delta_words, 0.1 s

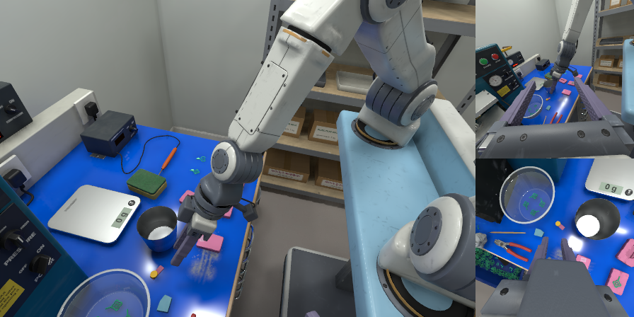R -86 488 234, -43 88 -19, -5 19 98, 26. L 50 263 43, -37 23 90, 93 13 35, 80. Camera 1344, 5 69 73, 100 -7 0

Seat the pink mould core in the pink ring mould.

R left 23 down 22 near 7 tipaway 7 ccw 2 tipleft 4 L right 0
